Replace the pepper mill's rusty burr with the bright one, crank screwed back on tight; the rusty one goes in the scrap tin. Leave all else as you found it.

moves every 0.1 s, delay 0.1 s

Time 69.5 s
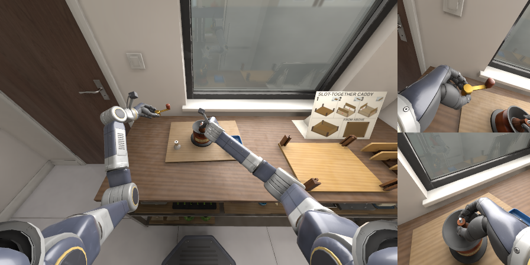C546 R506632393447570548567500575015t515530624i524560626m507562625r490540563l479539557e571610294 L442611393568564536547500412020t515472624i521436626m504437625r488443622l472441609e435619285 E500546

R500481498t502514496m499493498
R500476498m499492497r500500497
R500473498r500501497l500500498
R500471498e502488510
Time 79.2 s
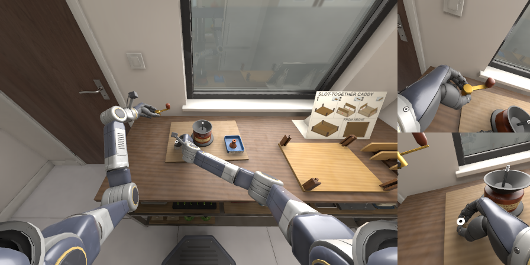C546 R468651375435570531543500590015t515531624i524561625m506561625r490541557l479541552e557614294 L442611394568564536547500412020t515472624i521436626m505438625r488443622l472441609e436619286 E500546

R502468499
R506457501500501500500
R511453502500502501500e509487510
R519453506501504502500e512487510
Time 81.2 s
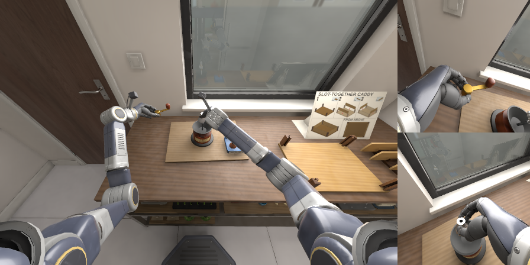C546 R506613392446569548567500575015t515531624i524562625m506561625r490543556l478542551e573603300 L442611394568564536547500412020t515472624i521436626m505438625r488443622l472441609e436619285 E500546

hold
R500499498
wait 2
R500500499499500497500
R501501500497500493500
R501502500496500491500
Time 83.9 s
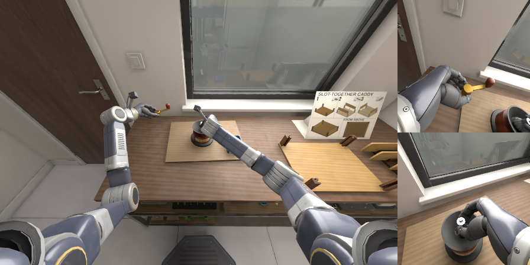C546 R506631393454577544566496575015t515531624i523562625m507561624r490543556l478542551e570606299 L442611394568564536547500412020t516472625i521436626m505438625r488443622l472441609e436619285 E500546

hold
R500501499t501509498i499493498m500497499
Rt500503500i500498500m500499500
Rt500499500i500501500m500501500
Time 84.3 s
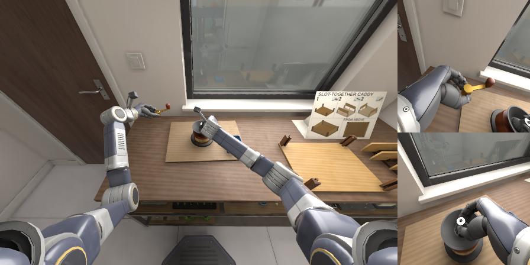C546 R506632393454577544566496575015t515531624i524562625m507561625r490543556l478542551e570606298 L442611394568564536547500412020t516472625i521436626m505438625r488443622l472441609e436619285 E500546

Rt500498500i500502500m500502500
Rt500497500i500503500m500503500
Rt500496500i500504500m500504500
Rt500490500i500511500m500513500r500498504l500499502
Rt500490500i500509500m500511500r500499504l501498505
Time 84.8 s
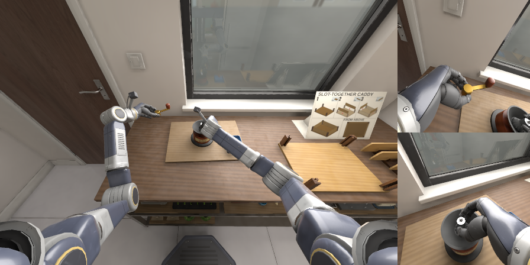C546 R506632393454577544566497575024t515527624i524567626m507565625r490543556l478542551e570606298 L442611394568564536547500412020t516472625i521436626m505438625r488443622l472441609e436619285 E500546

Rr500498507l500499504
hold
Rr500500504l500500502
Rr500500502
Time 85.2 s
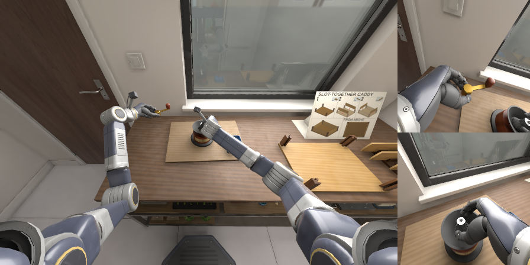C546 R506632393454577544566496575041t515519624i524575626m507575625r490540563l478540556e570606298 L442611394568564536547500412020t516472625i521436626m505438625r488443622l472441609e436619286 E500546

Rr500500502
Rr500500502l501500502
Rr500500502
hold
Rl500499501
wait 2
R505486495
R510472491500499500500 L503499498
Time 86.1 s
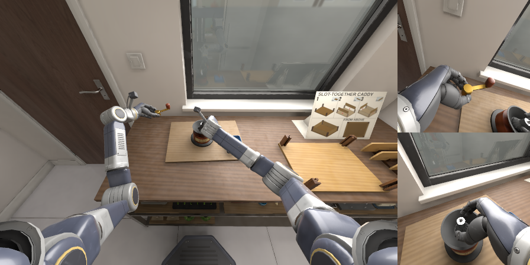C546 R506632393454577544566496575042t515518624i524575626m507575625r490540566l478539559e570606298 L442611394568564536547500412020t516472625i521436626m505438625r488443622l472441609e436619286 E500546

R518468490501496499500e519494498 L514500498500501501500
R526471492501493498500e526493495 L528501498
R534480496501488498500e532495489 L540502498499501502500
R539488499502484497500e535496484 L547502499499502502500
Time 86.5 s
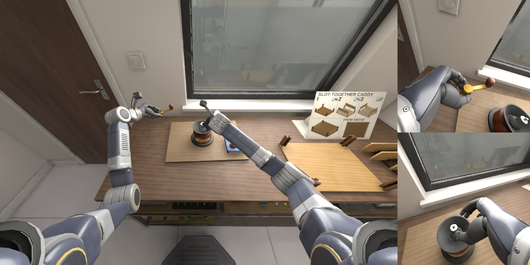C546 R513620389453578542562495578042t515518624i524575626m507575625r490540566l478539559e578604297 L448612393567565535547500411020t516472625i521436626m505438625r488443622l472441609e438619285 E500546

R541492501502482496500e535494482 L550502499499502502500
R541492501502482496500e533490484 L550503498499502502500
R537492500502484496500e529488486 L549503498499502502500
R532493500502486497500e523488489 L549503498499502502500
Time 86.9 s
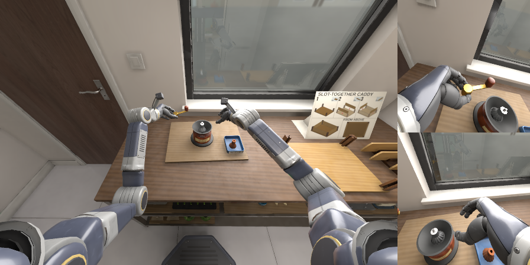C546 R530616390448579531539490591042t515518624i524575626m507575625r490540566l478539559e593602289 L469614393566568532544500410020t516472625i521436626m505438625r488443622l472441609e444620285 E500546

R524495500502489498500e516490493 L548502498499502502500
R516496500501493498500 L547504498499502501500
R508497500501496499500 L541507499500501501500
L533511499
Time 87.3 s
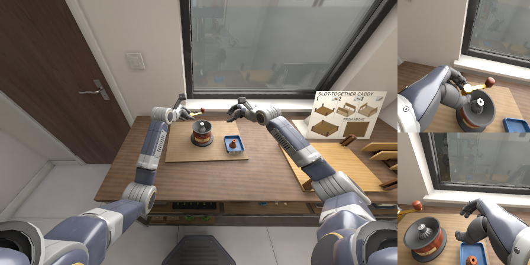C546 R542613390446581525523486596042t515518624i524575626m507576625r490540566l478539559e601597285 L491615393565571529541499409020t516472625i521436626m505438625r488443622l472441609e451619287 E500546

L524510498
L516507498
L507504498
hold
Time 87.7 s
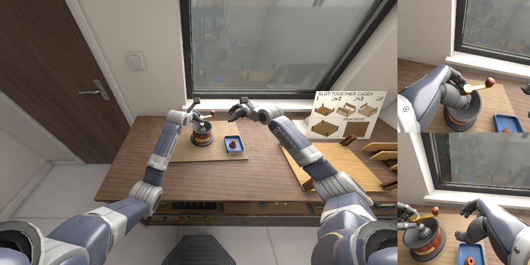C546 R542613390446580524522485597042t515518624i524575626m507576625r490540566l478539559e601597285 L503620393564571529541500409020t516472625i521436626m505438625r488443622l472441609e455618287 E500546

L499499499
hold
hold
hold
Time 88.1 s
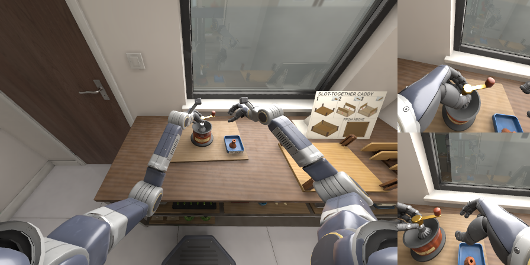C546 R542613390446580524522486597042t515518624i524575626m507576625r490540566l478539559e601597285 L504621393564571529541500409020t516472625i521436626m505438625r488443622l472441609e455618287 E500546

L498498499
R498500498
hold
R499499499 L498499498
hold
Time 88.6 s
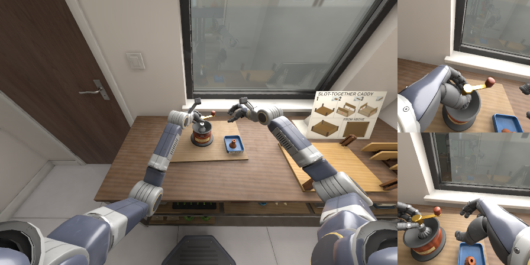C546 R542613390446580524522486597042t515518624i524575626m507576625r490540566l478539559e601597285 L503620393564571529541500409020t516472625i521436626m505438625r488443622l472441609e455618287 E500546

hold
Rt504502500i500505500m500501501
Rt529517498i501523498m500511502r500499504l501500501
Rt549538486i502542491m499540501r499509534l500499513
Rt549557469i502556478m498562488r494551554l492522540
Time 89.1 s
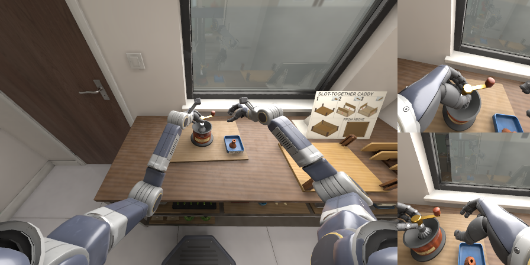C546 R542613390446580524522486597043t523521625i524582626m507578626r490540567l478539559e601597285 L503621393564571529541500409020t516472625i521436626m505438625r488443622l472441609e455619287 E500546

Rt521565456i501543477m498562477r493594533l482563538
Rt493554460i500522484m498538477r494595498l478582511
Rt487530477i500508492m499516486r497559477l486563488
Rt492510492i499499501m500503496l495527484
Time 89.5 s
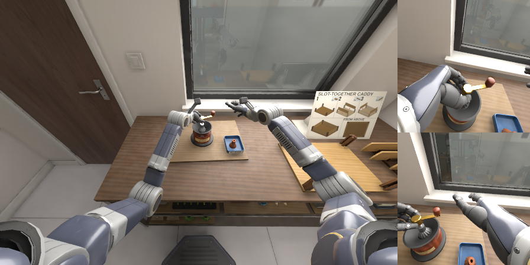C546 R542613390446580524522486597036t569591583i526637603m505648608r483623614l462593603e601597285 L503621393564571529541500409020t516472625i521436626m505438625r488443622l472441609e455619287 E500546

Rt498493506i494479517m499478515r500496503l501505496
Rt494479513i491445527m499431520r502451521l503480512
Rt483465513i492421521m501401488r506409502l512438511
Rt470457502i497431507m503418458r507410464l518422482
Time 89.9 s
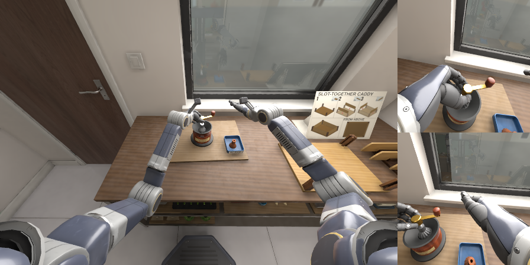C546 R542613390446580524522485596012t558594582i520618618m503625621r483630610l459617592e601597285 L503621393564571529541500409020t516472625i521436626m505438625r488443622l472441609e455619287 E500546

Rt470463494i500459497m503459455r505446451l515442463
Rt480476493r502484466l510478462
Rt491489496i500496499m500498493
Rm500500495r500500494l501500493
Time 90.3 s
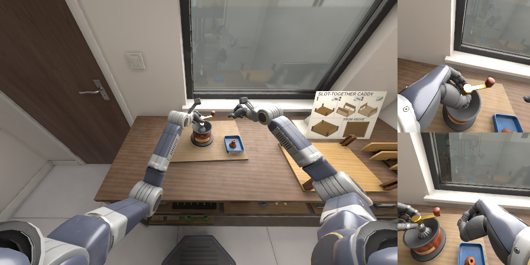C546 R542613390446580524522486596000t528549585i517549625m506543579r490540573l477539567e601597285 L503621393564571529541500409020t516472625i521436626m505438625r488443622l472441609e455619287 E500546

Rt498499498i500499500r500501495l500500497 L499500500
L499503500
Rt499499498 L499506500
Rt499500498 L498507499
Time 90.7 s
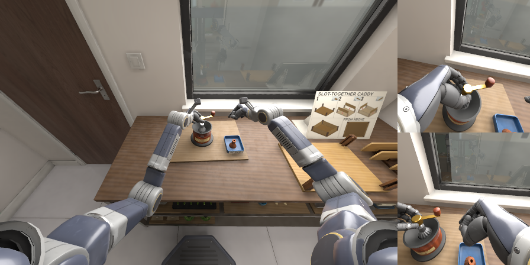C546 R542613390446580524522486597000t523544582i517548625m506543575r490541566l478539560e601597285 L503621393564571529541500409020t516472625i521436626m505438625r488443622l472441609e455619287 E500546

Rt499500498 L498506499
Rt499500499 L499506499
Rt499500500 L499506499
Rt499500500 L499504499
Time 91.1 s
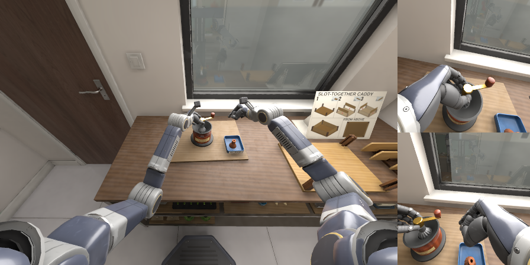C546 R542613390446580524522485596000t522544580i517547624m506543575r490541566l478539560e601597285 L503625393564571529541500409020t516472625i521436626m505438625r488443622l472441609e455619286 E500546

L499502499500503500500
L499502500500509500500
L499502501499514500500
L499502501499517500500
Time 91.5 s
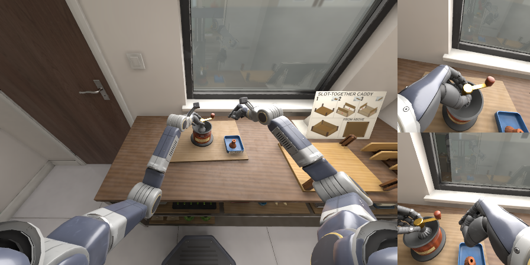C546 R542613390446580524522485596000t521544580i517547624m506543575r490541566l478539560e601597285 L503626394566571525535500406020t516472625i521436626m505438625r488443622l472441609e454619287 E500546

L499502502500518500500t501478493i498517494
L499502501500518500500
L499502501500517500500
L499502501500516500500
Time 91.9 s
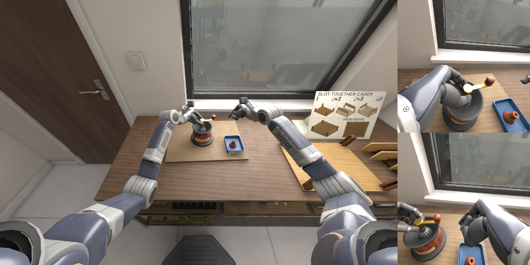C546 R542613390446580524522485596000t521544580i517547624m506543575r490541566l478539560e601597285 L503626394570571507510500400020t516472625i520436626m505438625r488443622l472441609e450615292 E500546

L499501500500511500500t500478493i500516495
L499501499499505500500
hold
hold
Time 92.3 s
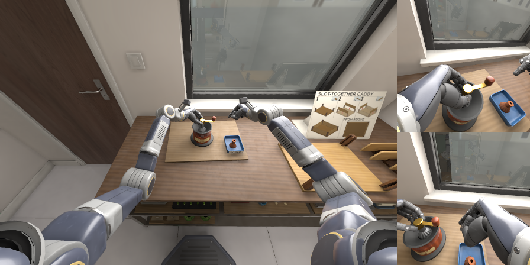C546 R542613390446580524522485596000t521544580i517547624m506543575r490541566l478539560e601597285 L503626394571571495493500400020t516472625i520436626m505438625r488443622l472441609e449610296 E500546

L499499499500500500500
hold
hold
hold
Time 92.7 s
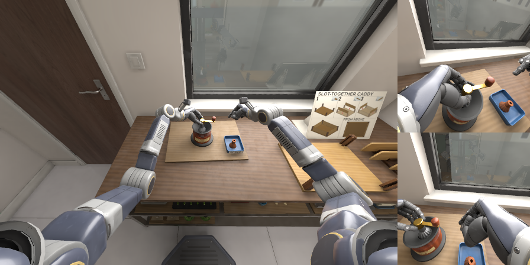C546 R542613390446580524522485596000t521544580i517547624m506543575r490541566l478539560e601597285 L503625394571571495493500400020t516472625i520436626m505438625r488443622l472441609e449610296 E500546

L499499499
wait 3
R498499499500500499500 Lt501479494i500515495
R494498501501498496500 L499501499t500490498i500507498m500502499
R489496503502495492500 L499502498t500501500i499500500m500499500
R484495505502492489500 Lt500501500i499498500m500498500r500498500l500498500
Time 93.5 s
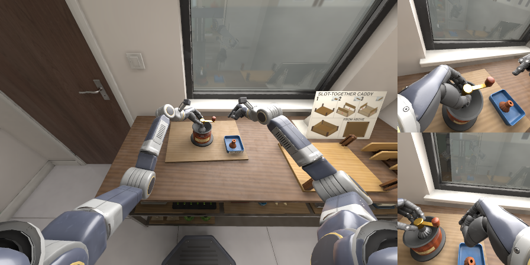C546 R541613390448582524520484597000t521544580i517547624m506543575r490541566l478539560e601597286 L503625394571571495493500400020t515473625i521436626m505438625r488443622l472441609e449610296 E500546

R481495507503491487500 Lt500503500i500497500m500497500r500496500l500496500
R480494507504490487500 Lt500503500i500497500m500496500r500495500l500495500
R481494506504490487500 L497498499t500501500i500498500m500498500r500497500l500497500
R481494506503490486500 L487493499t500508499i500491499m500491500r500487500l501489500
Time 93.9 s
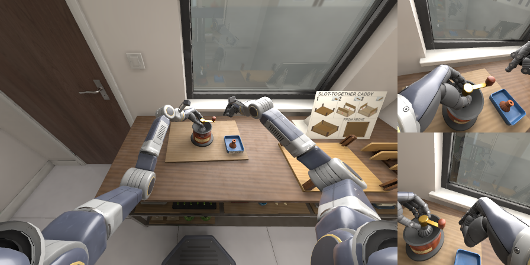C546 R534611393460589522503478597000t521544580i517547624m506543575r490541566l478539560e598590293 L503626394571571495493499400027t516476625i520433626m504435625r488439622l472438609e449611296 E500546

R480494506503490486500e488480519 L475489498500499500500t499502499i501498499m500496500r500491500l500491500
R480494506504491487500e487482517 L467492492500494498500t499509499i501491499m500489500r500487500l500487500
R481494506504491487500e485484516 L464497485501488496500t500502500i501498500m500496500r500495500l500493500
R481495505503490487500e484485515 L465501479501485495500t500510500i500489500m500489500r500488500l500489500
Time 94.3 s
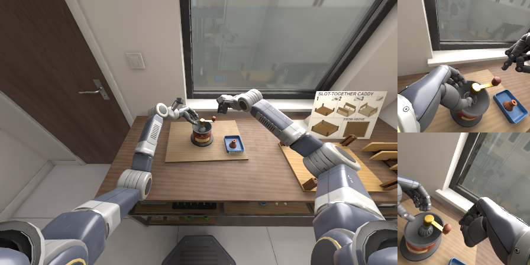C546 R526609397476595522484474595000t521544580i517547624m506543575r490541566l478539560e593582301 L493623393571570498498499400037t515480624i521428625m504428625r488428622l473427610e445613294 E500546

R483499505503491488500e483488514 L466502477501485495500t500503500i500497500m500497500r500496499l500494500
R489510503502494492500e487498508 L470503480501486495500t500510500i500490500m500490500r500489499l500489499
R495521501502497496500e493507502 L474503483500487496500t500503500i500498500m500498500r500497500l500497500
R498523500 L481502487500491497500t500510500i500490500m500490500r500490500l500494499
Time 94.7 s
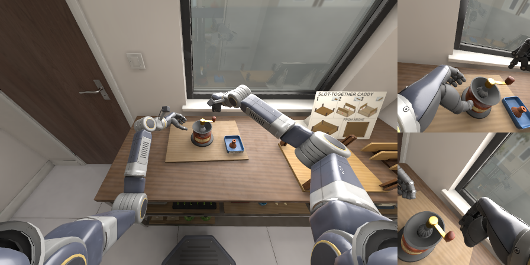C546 R520610399490597523467475591000t521544580i517547624m506543575r490541566l478539560e587578306 L479624385575564516521501402053t515488624i521419625m504419625r488419621l472416610e443624279 E500546

R500517499 L487501491500494498500t500516500i500484500m500484500r500485500l500490497
R500509499 L494500495500497499500t500522498i500477498m500477499r500477499l500482492
Lt500518497i500482497m500481498r500481498l500483492
L500500498500500500500
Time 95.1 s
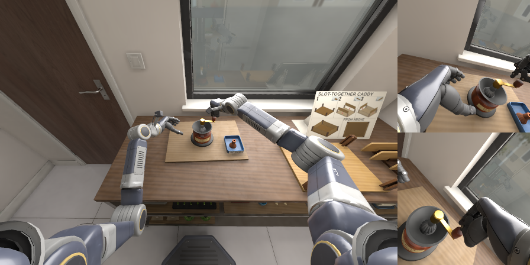C546 R520618400491597524466474590000t521544580i517547624m506543575r490541566l478539560e586582305 L472625381575562524531500405089t515505624i521401626m504402626r488401622l472403606e443628272 E500546

R500499498 Ll499493495
R500499497 L501500499t500505497i500495497m500495497r500495498l500496497
R502499492 L504503498501498499500t500510495i500487492m500487492r500491494l500490492
R504500486 L507506497501495497500t500517490i500480486m500484489r500482487l497482483
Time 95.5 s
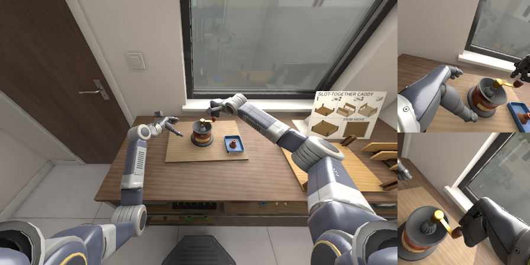C546 R520618400491597524466474590000t521544580i517547624m506543575r490541566l478539560e587582305 L473625381575562524531500405096t515515621i521391622m504390623r488390620l472394601e443628272 E500546

R504500479 L510509496502494496500t500518487i500484487m500483487
R500499472 L511511495502493496500t499512490i500490491l497490489
R492499466e510506491 L512512495502492496500t500505494r500494495
R482499464e504505495 L512511495503492496500t500502498
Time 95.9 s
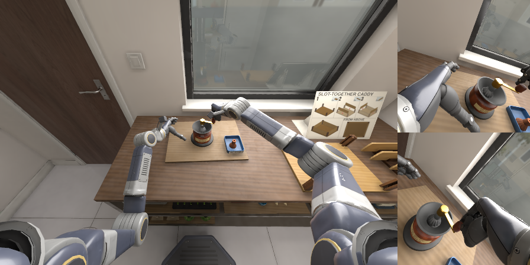C546 R521618391491596525466474590000t521544580i517548625m506543575r490541566l478539560e592585301 L477629380575557532539500408096t515535609i521372608m504372610r487373607l470378588e446630266 E500546

R470499469e492505503 L511512496503492496500l499497496
R459500477e480504511 L511512497502492495500
R453500492e469499519 L511513497502492495500t500500499
R453500506e462495522 L511512498502493496500
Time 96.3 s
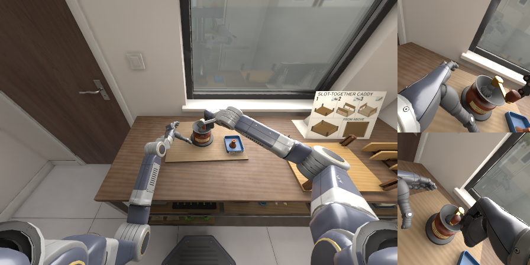C546 R508618378491596525466474590000t521544580i517548625m506543575r490541566l478539560e589587302 L482634380574551544551501414096t515537607i521370607m504370608r487369604l470377586e448633259 E500546

R459499521e460491521 L511512500502494496500
R468499532e460489518 L511512501502495496500
R483499541e466488514 L511511502502496497500
R497499545e471488511 L511511504502496498500
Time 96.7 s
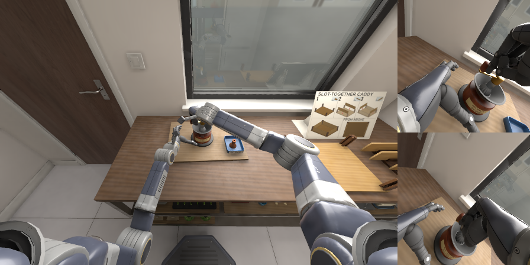C546 R491619386491597524466475591000t521544580i517547624m506543575r490541566l478539560e572583310 L487640380573545552559500419096t515536606i521370607m504370608r487369604l470377586e451633256 E500546

R513499544e481490507 L511511506502497498500
R526498539 L511510507502497497500
R539499528 L511509508
R546499515 L512507508502498499500
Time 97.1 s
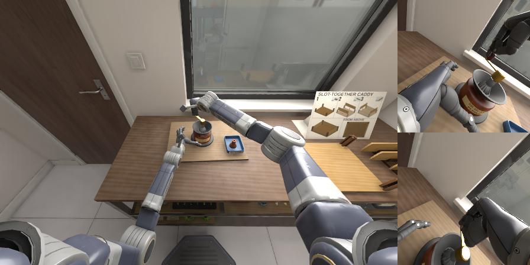C546 R494619405491597524466475591000t521544580i517547624m506543575r490541566l478539560e564579313 L492645383571540557563500422096t515536606i521370607m504370608r487369604l470377586e454633257 E500546

R548499500i500502501 L512505508502498499500
R545499485e540508486 L513505508
R537500471e544509481 L513502509500500499500
R527500461 L512501509
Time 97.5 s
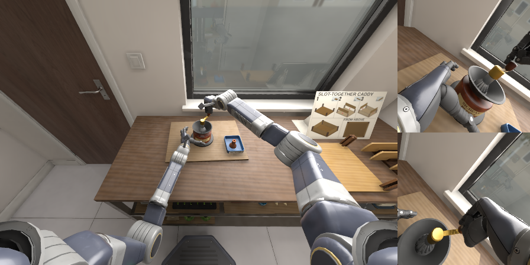C546 R514619407491597525466474590000t521544580i517549625m506543575r490541566l478539560e577582309 L497648387571538560564500423096t515536606i521370607m504370608r487369604l470377586e458632260 E500546

R511500454 L510501508
R496499452499500500500 L509500507
R480499456e507509491 L506500505
R468500464i500498499e495505501 L504500503t500496504i500504504m500504504r500504504l502505505
